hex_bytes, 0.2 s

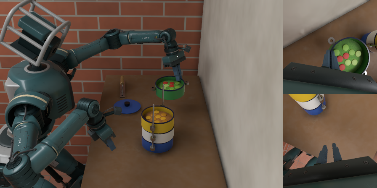R -115 856 1109, 31 93 21, 56 0 -83, 18. L 179 812 1572, 27 94 -23, -69 2 -73, 2. Base. Camera 1775, 0 50 87, 100 0 0

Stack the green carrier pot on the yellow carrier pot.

800800800800800800D6F8EC8885E284F7FB750FFF800800800
